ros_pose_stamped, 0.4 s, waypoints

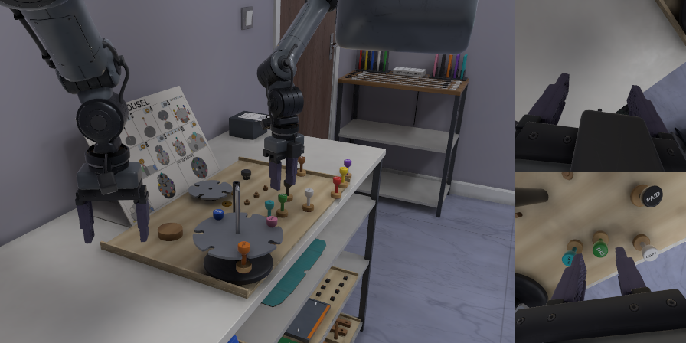R 271 -273 923, 0 0 -100, -50 -87 -1, 41. L 427 208 1001, 0 0 -100, -92 -40 0, 82. Base. Camera -46 821 1420, 31 -87 -38, -94 -34 0
right_pose: {position: {x: 0.2715, y: -0.2733, z: 0.9235}, orientation: {x: -0.966, y: 0.260, z: -0.001, w: 0.003}}
right_gripper: {position: 0.0412}
left_pose: {position: {x: 0.4268, y: 0.2078, z: 1.0012}, orientation: {x: -0.837, y: 0.546, z: -0.002, w: 0.002}}
left_gripper: {position: 0.0820}
base: {forward: 0.0000, left: 0.0000, turn_left: 0.000}

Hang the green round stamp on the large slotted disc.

right_pose: {position: {x: 0.2717, y: -0.2727, z: 0.8854}, orientation: {x: -0.966, y: 0.260, z: -0.001, w: 0.002}}
left_pose: {position: {x: 0.4270, y: 0.2081, z: 1.0013}, orientation: {x: -0.837, y: 0.547, z: -0.001, w: 0.002}}
base: {forward: -0.0001, left: 0.0002, turn_left: 0.000}
